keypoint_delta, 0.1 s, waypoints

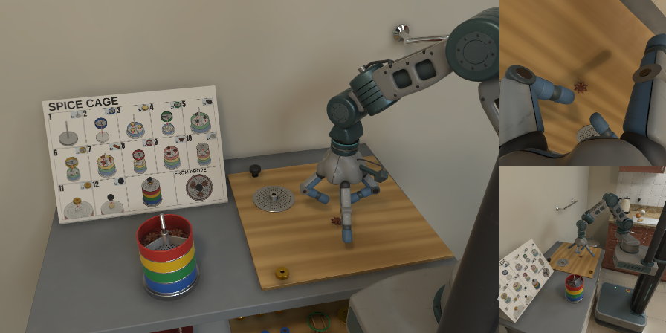R 199 685 837, 0 100 -1, -100 0 0, 40, tips 0 -29 128, 124 0 138, 0 29 127, -124 0 138. Base. Camera 744, -1 56 83, 100 1 0

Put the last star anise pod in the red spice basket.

R506513500499499500499499504t500500500i500500500m500500500r500500499 B500500500
